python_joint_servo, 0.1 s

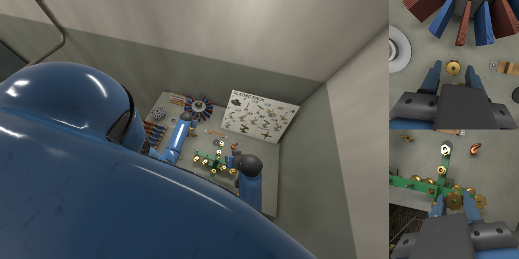R joints -39 -10 136 -1 -106 1, 340 -11 1092, 28 21 -94, 61 -79 1, 36. L joints 17 -2 92 1 -70 -2, 483 337 898, 34 9 -94, 27 -96 0, 50. Torso joints 844. Base. Camera 84 37 1752, 39 27 -88, 56 -83 0
right.servo_j([-0.676, -0.171, 2.371, -0.016, -1.845, 0.013])
right.gripper.move(0.036)
left.servo_j([0.298, -0.032, 1.603, 0.013, -1.216, -0.027])
left.gripper.move(0.050)
torso.move(0.844)
base.move(0.000, 0.000, 0.000)

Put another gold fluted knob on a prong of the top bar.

right.servo_j([-0.677, -0.178, 2.358, -0.015, -1.824, 0.015])
right.gripper.move(0.024)
left.servo_j([0.299, -0.030, 1.589, 0.015, -1.205, -0.032])
